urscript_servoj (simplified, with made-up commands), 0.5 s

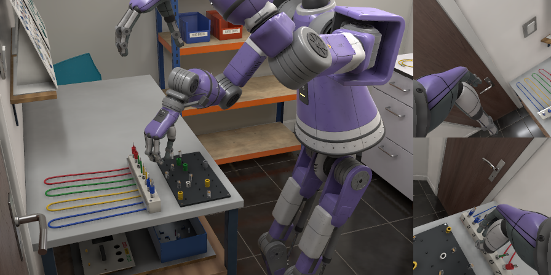R joints 40 17 -35 110 22 -84 17, 464 -30 99, 0 0 -100, 89 45 0, 15, tips 15 32 124, 24 62 125, 6 62 125, -10 40 66. L joints 110 37 -48 85 63 -108 35, 536 209 497, 0 0 -100, -100 0 0, 96, tips 15 12 123, 21 -106 124, 4 -106 125, -13 -107 122. Torso joints 516. Base. Camera 765 1156 773, -31 -84 -45, -94 35 -1
right: servoj([0.6934, 0.2948, -0.6192, 1.9209, 0.3794, -1.4713, 0.2921])
right: rq_move(214)
right: set_thumb([0.015, 0.032, 0.124])
right: set_index([0.024, 0.062, 0.125])
right: set_middle([0.006, 0.062, 0.125])
right: set_ring([-0.010, 0.040, 0.066])
left: servoj([1.9162, 0.6404, -0.8425, 1.4776, 1.0986, -1.8859, 0.6074])
left: rq_move(0)
left: set_thumb([0.015, 0.012, 0.123])
left: set_index([0.021, -0.106, 0.124])
left: set_middle([0.004, -0.106, 0.125])
left: set_ring([-0.013, -0.107, 0.122])
set_torso([0.516])
set_base([0.000, 0.000, 0.0000])

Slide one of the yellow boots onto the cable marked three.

right: servoj([0.4802, 0.2968, -0.7624, 2.1679, 0.1826, -1.5157, 0.4022])
right: rq_move(213)
right: set_ring([-0.010, 0.040, 0.065])
left: servoj([1.9162, 0.6397, -0.8431, 1.4764, 1.0978, -1.8852, 0.6068])
set_base([0.000, 0.000, 0.0001])
